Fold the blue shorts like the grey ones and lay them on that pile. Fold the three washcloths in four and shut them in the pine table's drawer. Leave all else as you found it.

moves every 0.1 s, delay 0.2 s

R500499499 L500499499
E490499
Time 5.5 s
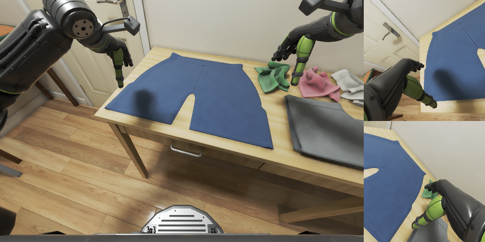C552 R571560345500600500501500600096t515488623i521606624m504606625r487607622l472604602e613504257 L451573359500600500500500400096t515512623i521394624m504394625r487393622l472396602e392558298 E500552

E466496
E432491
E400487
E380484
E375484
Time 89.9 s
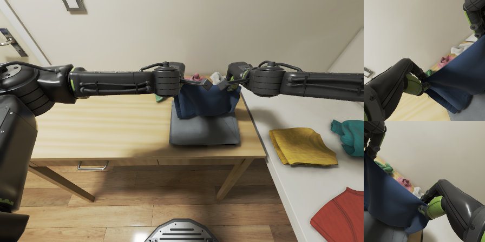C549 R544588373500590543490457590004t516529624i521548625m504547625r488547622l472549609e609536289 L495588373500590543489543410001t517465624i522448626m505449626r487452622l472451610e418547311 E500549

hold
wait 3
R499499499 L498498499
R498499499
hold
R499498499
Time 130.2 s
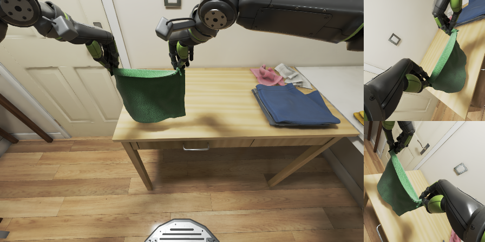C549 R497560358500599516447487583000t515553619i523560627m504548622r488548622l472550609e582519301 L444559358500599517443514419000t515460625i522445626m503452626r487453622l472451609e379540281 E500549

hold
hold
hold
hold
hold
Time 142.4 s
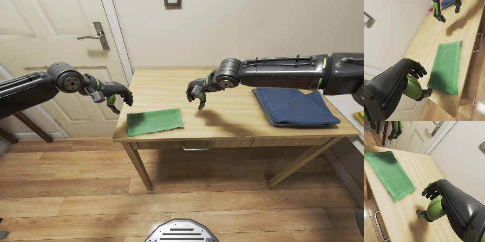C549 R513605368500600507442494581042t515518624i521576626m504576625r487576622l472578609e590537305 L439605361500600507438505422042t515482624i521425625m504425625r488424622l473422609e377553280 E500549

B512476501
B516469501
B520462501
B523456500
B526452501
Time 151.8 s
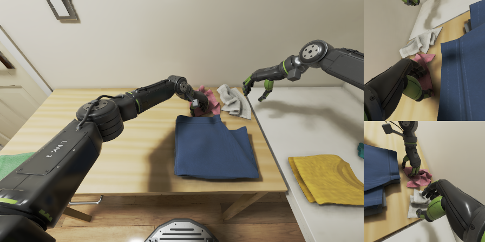C549 R572599371500600500424500565042t515518624i521575626m504576625r487576622l472578609e613546286 L518633382503600502415503448044t515483624i521424625m504424625r488423622l473421609e447572314 E500549

Lt500495500i500505500
L499504499m500505500r500506500l500506500
Lt500496500i500505500m500505500r500506500l500505500
L499503498t500496500i500505500m500505500r500506500l500505500
Lt500495500i500505500m500505500r500506500l500505500
L499504498t500495500i500505500m500505500r500506500l500505500
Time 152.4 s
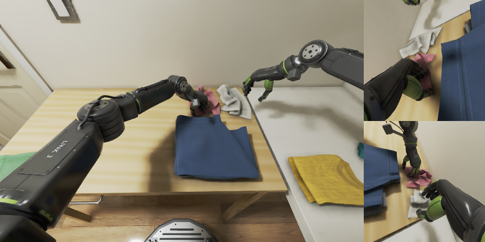C549 R572599372500600500424500565042t515518624i521575626m504576625r487576622l472578609e613546287 L518633382503600502415503448035t515481624i521430625m504431625r488432622l473429609e448572314 E500549

Lt500495500i500505500m500505500r500506500l500504500
Lt500494500i500505500m500505500r500506500l500505500
Lt501494500i500505500m500505500r500506500l500504500
L499503498t501493500i500505500m500505500r500506499l500504500
Lt501493500i500506500m500505500r500506499l500504500
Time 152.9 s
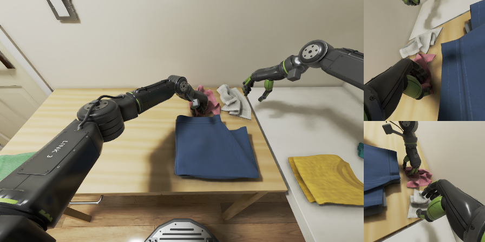C549 R572599372500600500424500565042t515518624i521575626m504576625r487576622l472578609e613546287 L519633382503600502415503448022t514476625i521438626m504439625r488442622l472438609e448572314 E500549

L499504498t500493500i500506500m500505500r500506500l500504500
Lt500493500i500506500m500505500r500505500l500505500
Lt500492500i500506500m500505500r500505500l500505500
Lt500492499i500507499m500505500r500504500l500505500
Lt501491499i500508498m500506500l500505500
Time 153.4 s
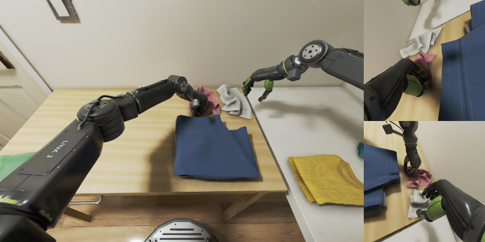C549 R572599372500600500424500565042t515518624i521575626m504576625r487576622l472578609e613546287 L519633382503600502415504448009t514469625i521445626m504446626r488450622l472444609e448572314 E500549

Lt501496499m500506499l500505500
Lt502481494i498510496m500504497
L498504497t504468487i497517493m500507495
Lt506458480i497522490m501510494
L498503498t506460480
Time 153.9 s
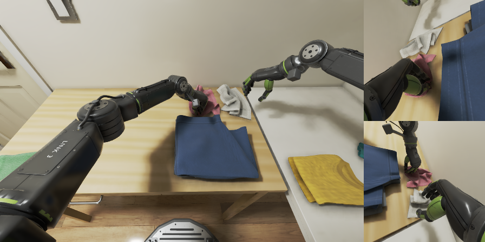C549 R572599372500600500424500565042t515518624i521575626m504576625r487576622l472578609e613546287 L519633382503600502415504448002t514466625i521449626m504450626r488453622l472451609e448572314 E500549

L499503499
Lt506461480
L500504498
hold
L500503498
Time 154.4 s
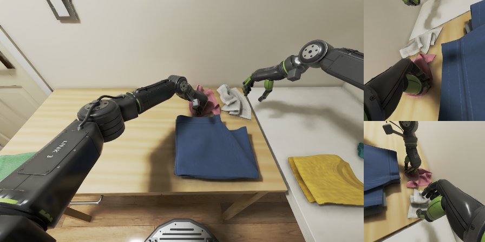C549 R572599372500600500424500565042t515518624i521575626m504576625r487576622l472578609e613546287 L519633382503600502415504448000t514464625i521450626m505449626r488453622l472451609e448572314 E500549

hold
L500504499
hold
L500503498
L500504498
hold
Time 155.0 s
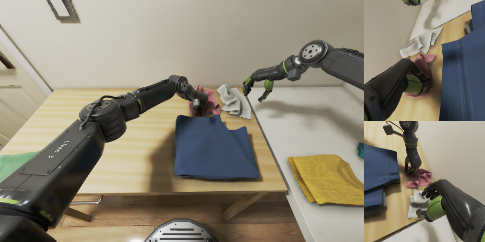C549 R572599372500600500424500565042t515518624i521575626m504576625r487576622l472578609e613546287 L519633382503600502415504448000t514464625i521450626m505449626r488453622l472451609e449572314 E500549

L500503498
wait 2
L499504498
hold
L499503498
Li497522489
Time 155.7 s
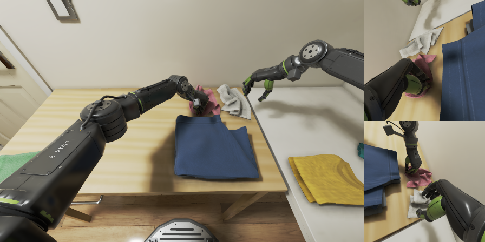C549 R572599372500600500424500565042t515518624i521575626m504576625r487576622l472578609e613546287 L520633383503600502415504448000t514464625i521450626m505449626r488453622l472451609e450572313 E500549

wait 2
R498499499 L497494498
R496499500501500500500 L494484499
R493498500 L489477501m500512494
R490498498 L485475501
R488498498500501500500 L480479500501499500500
R486498498500502500500 L477483500502498500500
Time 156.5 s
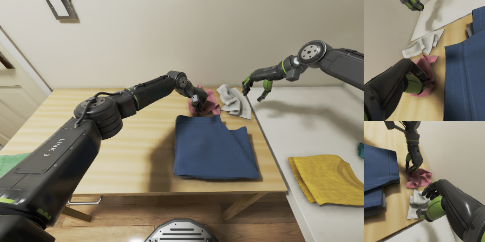C549 R570599372500600500424500565042t515518624i521575626m504576625r487576622l472578609e613546286 L516626383503600502415503448000t514463625i522449626m506449626r488453622l472451609e444568314 E500549

R485498499500503500500 L473487500502498501500
R483499499500503500500 L470489500502499501500e475492499
R481499499500503500500 L468490501502499501500e474492497
R481499499500503500500 L467491500502498501500
R481498499500503500500 L467494499502498501500
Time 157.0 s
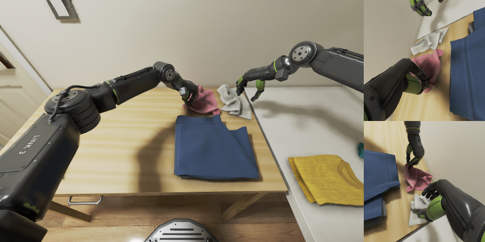C549 R563599371500600500426500568042t515518624i521575626m504576625r487576622l472578609e612545288 L505619384502600505416504446000t514463625i522449626m506449626r488453622l472451609e432565314 E500549

R480498498500503500500e493495507 L468495500502498500500
R480499498e493494506 L469498499501498500500
R481499499500501500500e492495507 L469499499500498500500
R481499499500502500500 L470499499500497500500
R479499499 L470499499500497500500
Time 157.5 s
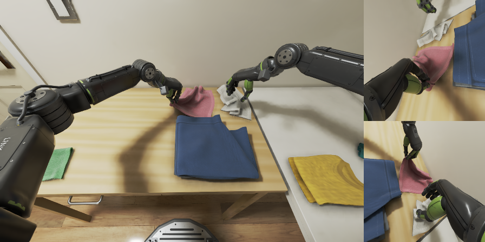C549 R552599371500600500430500571042t515518624i521575626m504576625r487576622l472578609e608542291 L486617384500600509418505443000t514463625i522449626m506449626r488453622l472451609e415563310 E500549

R479500498501502500500 L470499498499497500500
R479501498 L469499498499497500500
R480500498500501500500 L469499498500497500500e482499490
R479500498500501500500 L469500497500496500500e482498490
R479500498500502500500 L470499497500496500500e483500489
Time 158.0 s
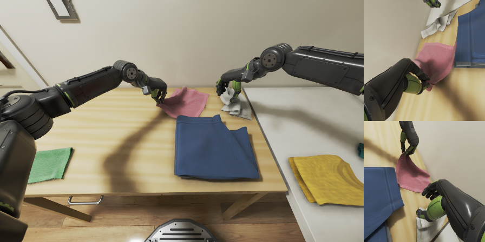C549 R543600371500600501432500574042t515518624i521575626m504576625r487576622l472578609e605541294 L471617384500600508421505438000t514463625i522449626m506449626r488453622l472451609e407563306 E500549

R478501497500502500500 L470499497500497499500e484502489
R478501498 L469499498500497499500e486500491
R478502498500501500500 L469499497500497500500
R480501498500502500500 L472498497500497500500
R482501497e488496507 L476499497500498500500
